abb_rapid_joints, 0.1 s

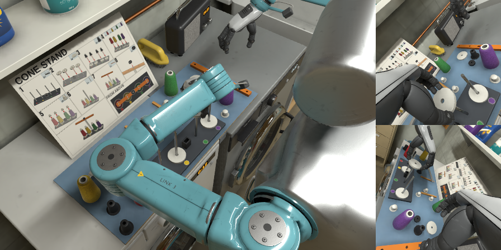R joints 81 76 -61 111 105 -69 -22, 447 -306 213, 0 0 -100, 57 82 0, 65, tips 15 7 125, 22 87 126, 4 87 125. L joints 89 13 -82 117 50 -92 80, 416 -48 168, -2 -2 -100, -94 34 1, 50, tips 15 -14 125, 21 -79 125, 4 -80 125. Torso joints 310. Base. Camera 64 435 859, 38 -47 -79, -78 -62 0
T_ROB_R: MoveAbsJ [80.7,76.4,-61.4,111.2,104.6,-68.8,-22.3], vmax, fine, tool0;
T_ROB_R: g_MoveTo 65.3;
T_ROB_R: Set_thumb [15.3,6.6,124.8];
T_ROB_R: Set_index [21.6,86.7,125.6];
T_ROB_R: Set_middle [3.8,87.0,125.5];
T_ROB_L: MoveAbsJ [89.3,12.9,-82.0,117.2,49.8,-92.3,80.2], vmax, fine, tool0;
T_ROB_L: g_MoveTo 50.2;
T_ROB_L: Set_thumb [15.1,-14.3,124.7];
T_ROB_L: Set_index [21.2,-79.1,125.5];
T_ROB_L: Set_middle [4.2,-79.8,125.3];
Set_torso [309.5];
Set_base [0.0,0.0,0.0];

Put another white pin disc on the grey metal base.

T_ROB_R: g_MoveTo 65.8;
T_ROB_R: Set_thumb [15.4,6.3,124.7];
T_ROB_R: Set_index [21.5,86.9,125.6];
T_ROB_R: Set_middle [3.8,87.2,125.5];
T_ROB_L: MoveAbsJ [88.8,13.0,-82.4,117.3,49.1,-91.9,80.3], vmax, fine, tool0;
T_ROB_L: g_MoveTo 35.2;
T_ROB_L: Set_thumb [15.2,-18.9,124.3];
T_ROB_L: Set_index [21.2,-76.1,125.3];
T_ROB_L: Set_middle [4.3,-78.3,125.2];
Set_base [-0.2,-0.3,0.0];
